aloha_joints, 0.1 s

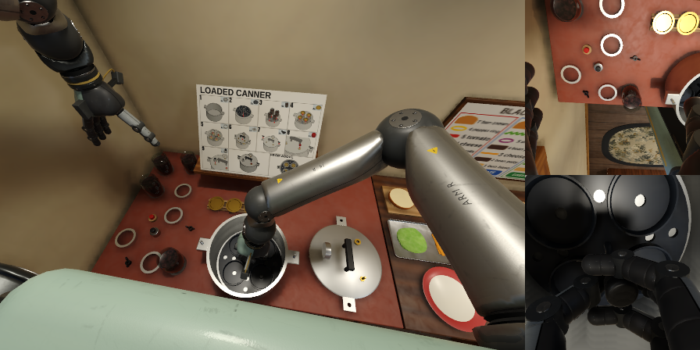R joints 87 -3 -120 110 -55 -16 111, 312 83 909, 0 14 -99, 3 99 14, 6, tips 0 -9 145, 23 -13 128, 0 14 144, -23 -15 123. L joints -17 136 10 111 -60 36 -138, 461 426 1223, 0 0 -100, 0 -100 0, 126, tips 0 76 145, 23 -74 147, 0 -74 147, -23 -74 147. Torso joints 869. Base. Camera 129 15 1587, 59 9 -80, 16 -99 0
[-0.298, 2.373, 0.177, 1.933, -1.049, 0.621, -2.409, 1.00, 0.000, 0.076, 0.145, 0.023, -0.074, 0.147, 0.000, -0.074, 0.147, -0.023, -0.074, 0.147, 1.516, -0.060, -2.097, 1.916, -0.957, -0.275, 1.932, 0.04, 0.000, -0.009, 0.145, 0.023, -0.013, 0.128, 0.000, 0.014, 0.144, -0.023, -0.015, 0.123, 0.869, 0.000, 0.000, 0.000]

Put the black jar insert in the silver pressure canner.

[-0.298, 2.373, 0.177, 1.934, -1.049, 0.620, -2.408, 1.00, 0.000, 0.076, 0.145, 0.023, -0.074, 0.147, 0.000, -0.074, 0.147, -0.023, -0.074, 0.147, 1.516, -0.059, -2.096, 1.918, -0.957, -0.276, 1.933, 0.00, 0.000, -0.007, 0.145, 0.022, -0.014, 0.128, 0.001, 0.007, 0.141, -0.023, -0.015, 0.122, 0.869, 0.000, 0.000, -0.001]
